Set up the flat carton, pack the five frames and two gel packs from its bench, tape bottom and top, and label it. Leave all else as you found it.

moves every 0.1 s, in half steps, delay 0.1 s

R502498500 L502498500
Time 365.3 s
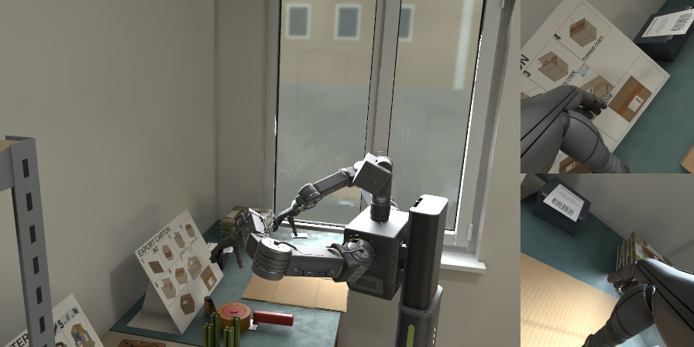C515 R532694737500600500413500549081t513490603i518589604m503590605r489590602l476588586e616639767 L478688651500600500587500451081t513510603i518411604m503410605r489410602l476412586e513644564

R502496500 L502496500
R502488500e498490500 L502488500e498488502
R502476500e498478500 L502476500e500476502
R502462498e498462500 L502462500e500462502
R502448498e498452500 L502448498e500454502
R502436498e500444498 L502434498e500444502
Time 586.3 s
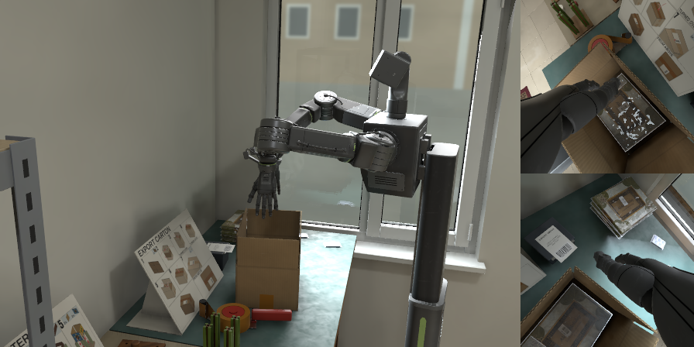C515 R509641701485584447504554584034t558573573i527615586m505624591r482616587l460598576e570563747 L508636673506579561508439578034t557427572i528385586m505376591r481384587l460402576e515565595

hold
hold
hold
R504498500 B501500499
B506497496
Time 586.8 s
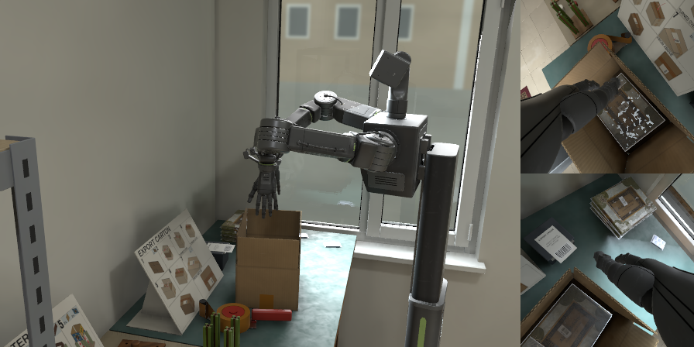C515 R509641701485584447504554584034t558573573i527615586m505624591r482616587l460598576e570563748 L508636674506579561508439578034t557427572i528385586m505376591r481384587l460402576e514565595

B515492490
B525487483
B534483476
B540479471
B545476468
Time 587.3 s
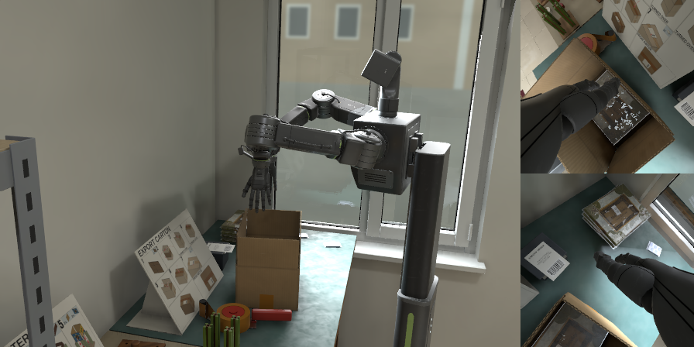C515 R503641722482584449510554584034t558573573i527615586m505624591r482616587l460598576e567563764 L500637694510579561513438578034t557427572i528385586m505376591r481384587l460402576e501565616

B547475466
B547475466
B544476468
B539479472
B533483476
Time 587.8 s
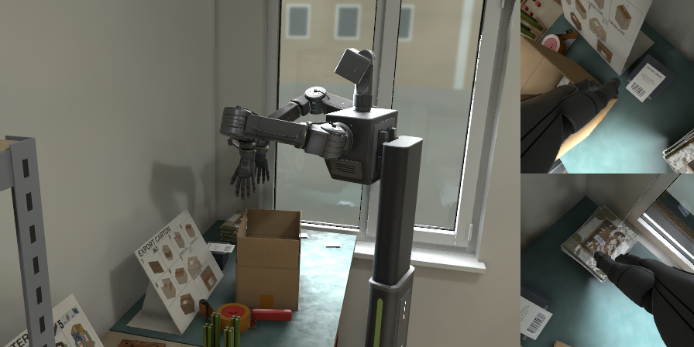C515 R497641758476584451520554582034t558573573i527615586m505624591r482616587l460598576e565563792 L490637731517579559522439576034t557427572i528385586m505376591r481384587l460402576e482565653

B525488482
B515492489
hold
hold
hold
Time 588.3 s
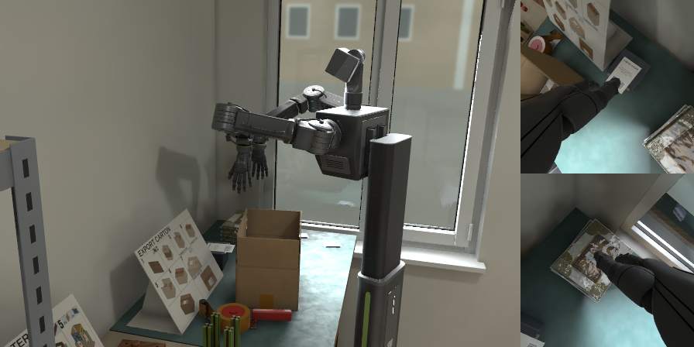C515 R496641769474584452522554581034t558573573i527615586m505624591r482616587l460598576e566562801 L489636742519579558525439575034t557427572i528385586m505376591r481384587l460402576e477564664

hold
hold
hold
hold
hold
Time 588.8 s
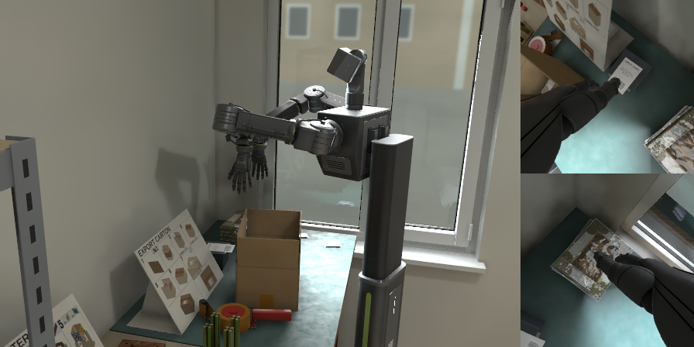C515 R496641769474584452523554581034t558573573i527615586m505624591r482616587l460598576e565563800 L488637742519579558525439575034t557427572i528385586m505376591r481384587l460402576e478565664

hold
L504498496
hold
hold
hold
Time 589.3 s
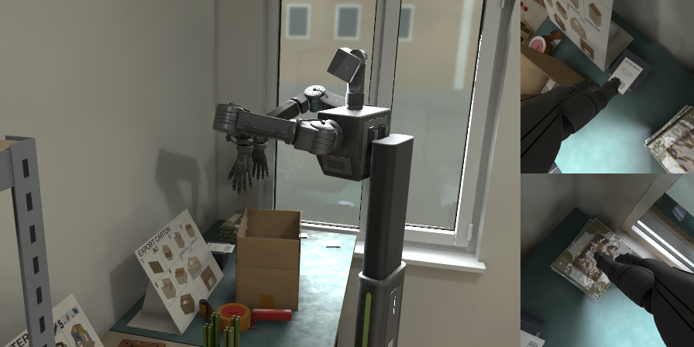C515 R496641768474584452523554581034t558573573i527615586m505624591r482616587l460598576e565563800 L488637742519579558525438575034t557427572i528385586m505376591r481384587l460402576e477565664

hold
R504500498 L504500498
R504510498e498516500 L504510498e500514502
R504528500e498532500 L504528498e500532504
R502548500e498550500 L502548500e500548504
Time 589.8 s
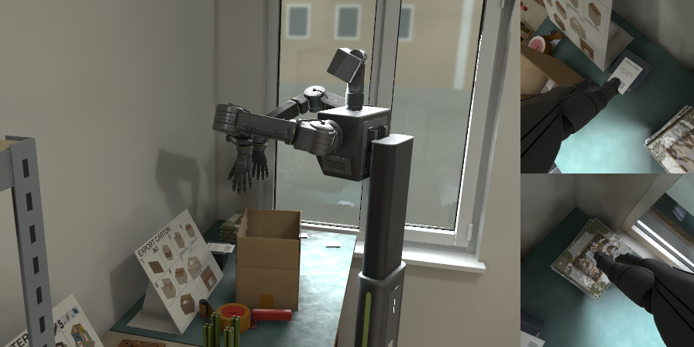C515 R496643768474584452522554581034t558573573i527615586m505624591r482616587l460598576e565564800 L488638742519579558525438575034t557427572i528385586m505376591r481384587l460402576e477566664

R502562500e496562498 L502562500e500560506
R502566500e496566498 L502566500e500564504
R502562500e498564500 L502562500e500564502
R504546500e500556500 L502548500e500556500
R504526498
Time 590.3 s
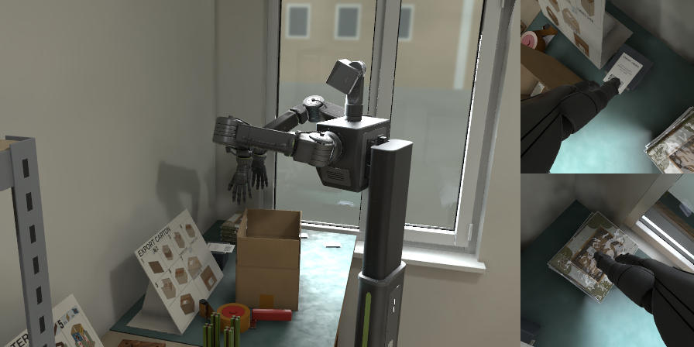C515 R496655769474584452523554581034t558573573i527615586m505624591r482616587l460598576e565576800 L488650742519579558525439575034t557427572i528385586m505376591r481384587l460402576e477578664

hold
hold
L504500498
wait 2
R502500500
R504502506 L502500506
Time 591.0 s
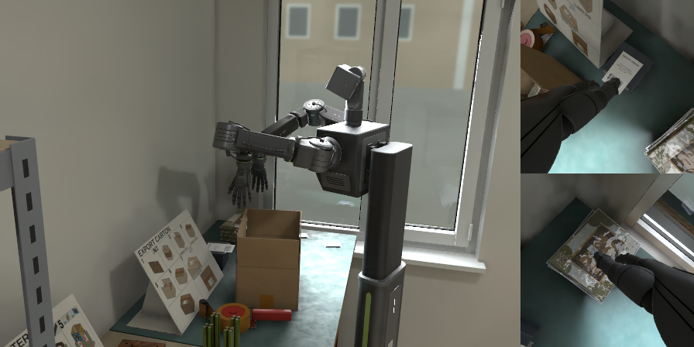C515 R496656768474584452523554581034t558573573i527615586m505624591r482616587l460598576e565578800 L488652742519579558525439575034t557427572i528385586m505376591r481384587l460402576e477580664

R506508526504500504500 L502508524
R508516552508500506500 L500518550500500502500
R510526582510498508500 L498532578500500504500
R514536608508496508500 L498544600500500506500
R515544622502496508500 L500556610502500506500
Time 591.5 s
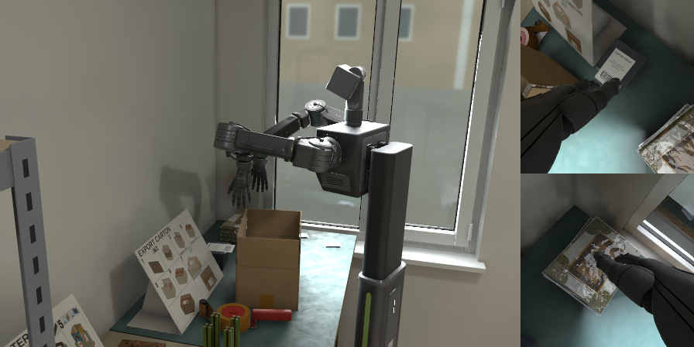C515 R497660779471585455520551584034t558573573i527615586m505624591r482616587l460598576e569580804 L487656752518579558526439575034t557427572i528385586m505376591r481384587l460402576e478583675

R515550626496496506500 L502562612504500506500
R511554628492496504500 L504566610506498508500
R509556626488496502500 L504566606508498508500
R505556626484496498500 L504568602508496508500
R503556622480496498500 L504566598508496508500
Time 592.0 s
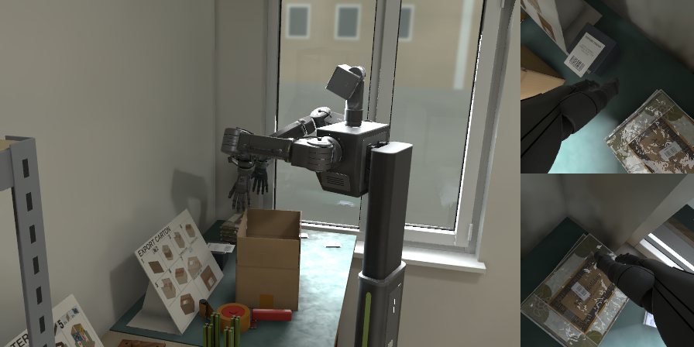C515 R498670804471581449516556581034t558573573i527615586m505624591r482616587l460598576e576590811 L487669773515578561528438573034t557427572i528385586m505376591r481384587l460402576e484592695

R500548606482496496500 L506556584508496506500
R500538582484496498500 L506542566506496506500
R502522548 L504526538
hold
R502502504
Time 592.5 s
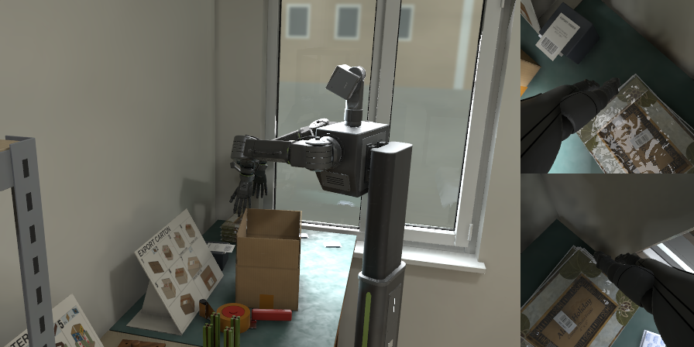C515 R498677819474576440515564575034t558573573i527615586m505624591r482616587l460598576e575601810 L488677786511577563528437572034t557427572i528385586m505376591r481384587l460402576e491600706

hold
L500498498502500500500
hold
hold
hold
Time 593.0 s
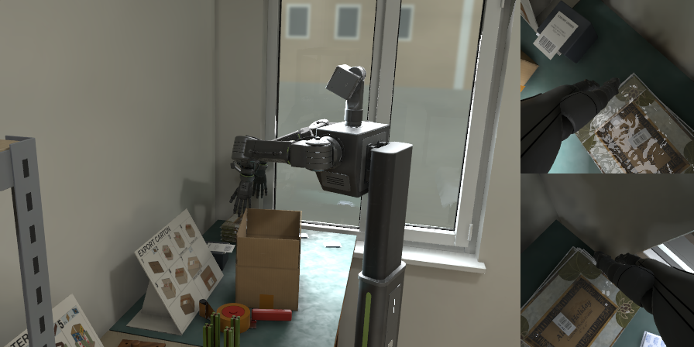C515 R498677819474576441515564575034t558573573i527615586m505624591r482616587l460598576e575601810 L487677787511576564529436572034t557427572i528385586m505376591r481384587l460402576e491600706

hold
R500496494 L500498494
R500496492 L500498492
hold
hold
R502496496
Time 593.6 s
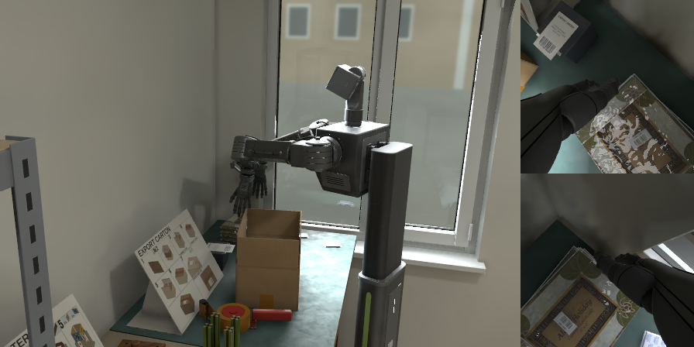C515 R497677819474576441515564575034t558573573i527615586m505624591r482616587l460598576e575601809 L487677786511576564528436572034t557427572i528385586m505376591r481384587l460402576e491600706

hold
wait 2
R502512496500502500500i500497503m500497503r500497503l501498502 L500514496i500503503m500503503r501503503l500500499
R500530496t500501500i500498502m500499501r500498502l500501499 L500530496
R500552496t499502500i500497503m500497503r501497503l500499500 L500552496
R500566496t497503499i499495504m500495504r501495504l501498502 L500568496
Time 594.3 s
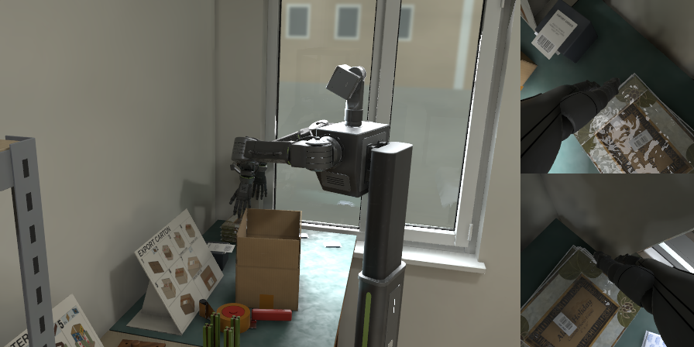C515 R497681819474576441516564575032t558574573i527613589m505622593r482614589l460598576e574603809 L487681786511576564528436572031t557427572i528387589m505379594r482387590l460403578e491602706

R500574496t498502499m500494505r501495504 L500576498l500499498
R500574494t501499500i500501499m499500500r500501499l500499501 L502574498
R500560490m500502498 L504560502
R500544484 L506544506l500499498
R498524478r500501499 L508524516
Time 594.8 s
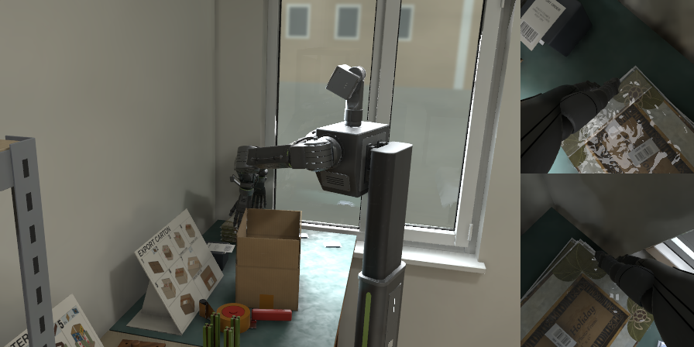C515 R497694818474576440516564575030t558574573i527613589m505620594r482614590l461596578e571612804 L487694786511576564528436572031t557427572i528388589m505379594r482387590l461404578e495611709

R496512472 L510512520r500501501l499495495
R496504474 L510502522t500499500i500501501m500501501r500502502l499496495
R496500476 L508500518t499498500i500502502m500502502r500503503l499497497
Lt497498499i499504503m500503502r500505504
Ri500497503r500497503 Lt496497499i499506505m500504503r500507505l500501501
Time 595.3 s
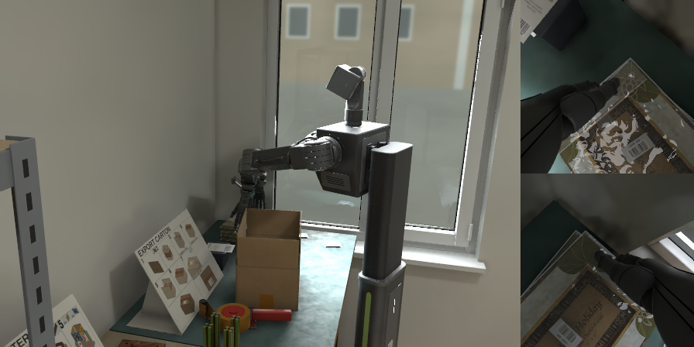C515 R496696815474577441516563576033t558574573i527616586m505622592r482617587l461596578e570613803 L488696790511577563529437572030t557425572i528386588m505379594r482385589l460400575e499614713

R498498488i500495504m500498502
Ri500494506m500497503r500495505 Lt496497499
Ri500493507r500493506
Ri500492507m500496504r500492507 Li500505504m500502502
Ri500491507
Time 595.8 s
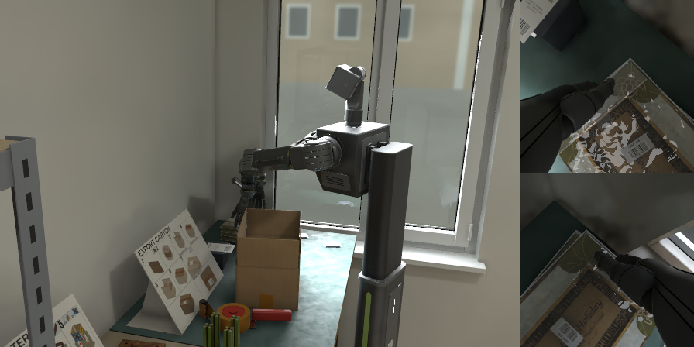C515 R496696815474577442517563576033t558574573i527616586m505623592r482617587l461596578e570612803 L488696790510577563529437573026t552422571i527386588m505380595r482386589l460402576e500614713

R498494488i500492506m500495504r499491507 L504492504
R498482488i500490507 L504482504m500503502
R498466484i500490507r500491507 L504464500i500506505
R498442474i500490507m500496503 L506442492r501508506
R498420460i500490508r500491507e514440522 L506418476
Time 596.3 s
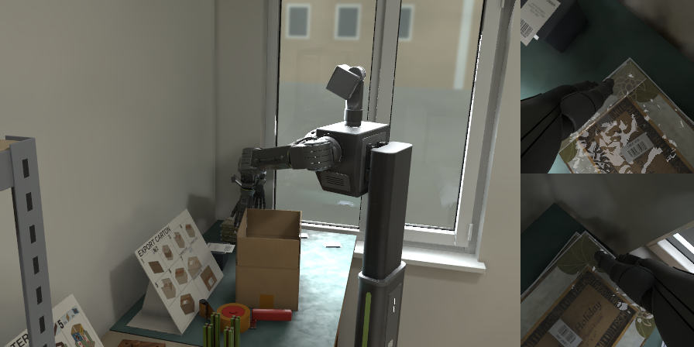C515 R496692814474577442517563576031t558574573i527614588m505620594r482615589l461596578e571610805 L488692789510577562529438573027t551422571i527385587m505379594r482385588l460402576e498611712

R498398438e514424524 L506396456
R498382422e514410520 L506380440m500504503r500508507
R498370410 L506370428
R498366406i500490508m500498502r500491507 L506366424504500498500
R498366404 L506366422
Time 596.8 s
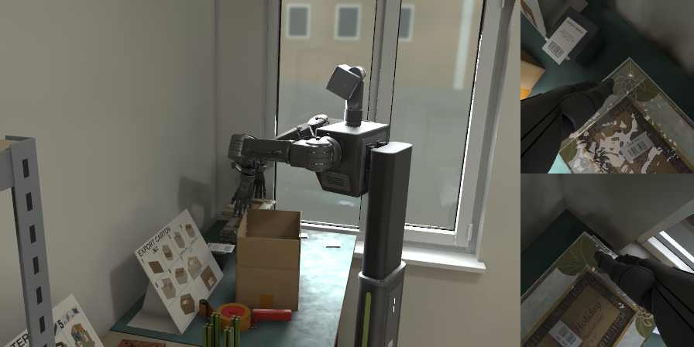C515 R496670803474577442517562576031t558574573i527614588m505620594r482615589l460596578e574592809 L488671778510577563529438573027t551421571i527385587m505379593r482384588l460402576e486594699

R498368404 L506366422e466412412
R498368404i500489508r500490507 L506368420504500498500e478402414
R498376400496496500500 L506374418e488400414
R500390390 L506388410504498498500i501508506e496402408
R497410378r500490507 L506408398e496422396
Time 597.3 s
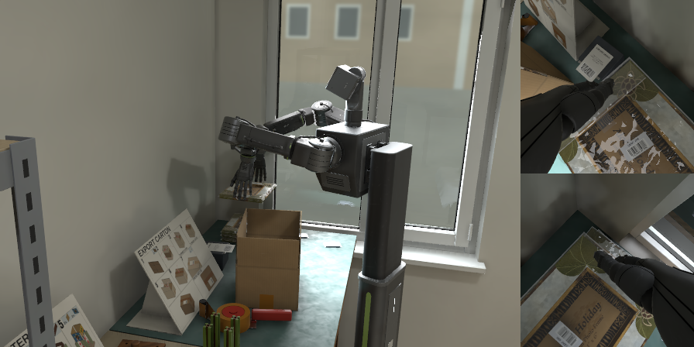C515 R495646786474578442516562577030t558574573i528613589m505620595r482614589l460596578e575577808 L488646761509577563528437573027t551421571i527385587m505379593r482384588l460402576e481575681

R497434366 L506434384e495446382
R497456354494496502500i499489507 L505456372i499507506m500505504r501508506e493474370
R497476344m500499501 L505476362e497494358
R497488338 L505488356504498498500
R497494334 L505494352
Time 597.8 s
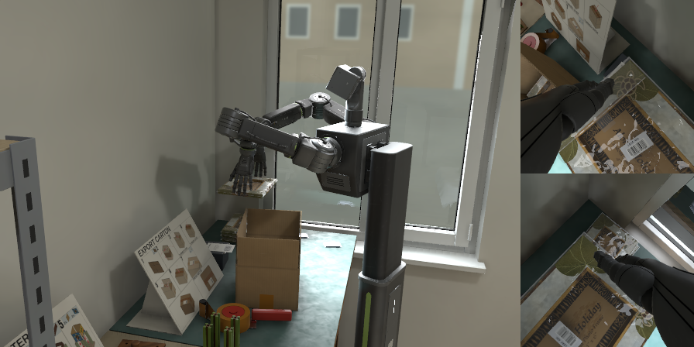C515 R495638761475577442515562577030t558574573i527613589m505620595r482614590l460596578e569570800 L488638735509577563527437573027t551421571i527384587m505379593r482384588l460402576e481568655

R497496342i500489507r500490507 L507498360
R499498362496498502500m500499500 L507498382r500508507
R502498394 L508500414
R502498432e474496466 L508498452
R502498464494498502500i500489508e486498482
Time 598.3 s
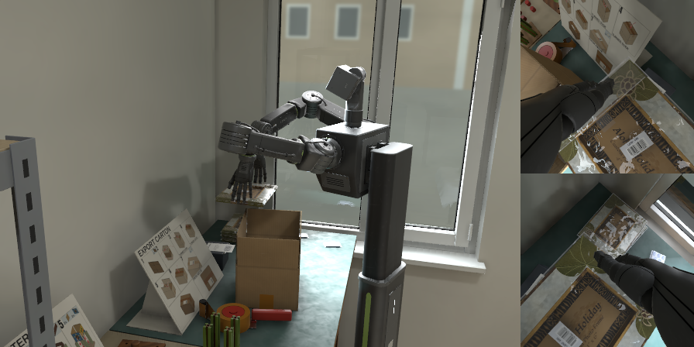C515 R495637738475578442515562577030t558574573i527613589m505620594r482614589l460596578e560568789 L488637712509577563527437573028t551421571i527384586m504378593r482384588l460402576e485575630

L508498500
R502500488m500500501 Lr501508507
Rr500489508
hold
Ri499488509m500499500
